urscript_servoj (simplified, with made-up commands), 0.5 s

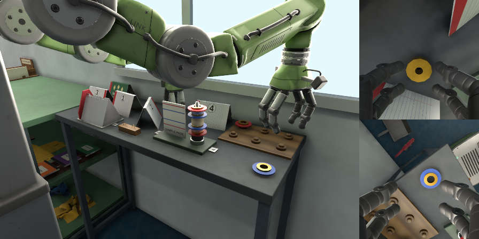R joints 21 -29 79 57 128 138 -42, 431 -330 135, 0 0 -100, -85 52 0, 58, tips 19 -37 147, 18 37 147, -18 37 147, -18 -37 147. L joints -9 -7 62 36 36 -111 104, 522 124 42, 0 0 -100, -52 -85 0, 41, tips 19 28 147, 18 -28 147, -18 -28 147, -18 28 147. Torso joints 819. Base. Camera -160 -495 384, 70 61 -38, 65 -76 -3
right: servoj([0.3642, -0.4983, 1.3784, 1.0009, 2.2290, 2.4065, -0.7300])
right: rq_move(137)
right: set_thumb([0.019, -0.037, 0.147])
right: set_index([0.018, 0.037, 0.147])
right: set_middle([-0.018, 0.037, 0.147])
right: set_ring([-0.018, -0.037, 0.147])
left: servoj([-0.1657, -0.1138, 1.0784, 0.6321, 0.6323, -1.9453, 1.8226])
left: rq_move(173)
left: set_thumb([0.019, 0.028, 0.147])
left: set_index([0.018, -0.028, 0.147])
left: set_middle([-0.018, -0.028, 0.147])
left: set_ring([-0.018, 0.028, 0.147])
set_torso([0.819])
set_base([0.000, 0.000, 0.0000])

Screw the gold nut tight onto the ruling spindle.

right: set_ring([-0.018, -0.038, 0.147])
left: servoj([-0.1648, -0.0880, 1.0033, 0.6199, 0.5892, -1.8584, 1.7783])
left: rq_move(187)
left: set_thumb([0.019, 0.023, 0.147])
left: set_index([0.018, -0.024, 0.147])
left: set_middle([-0.018, -0.023, 0.147])
left: set_ring([-0.018, 0.024, 0.147])
set_base([0.000, 0.000, -0.0001])
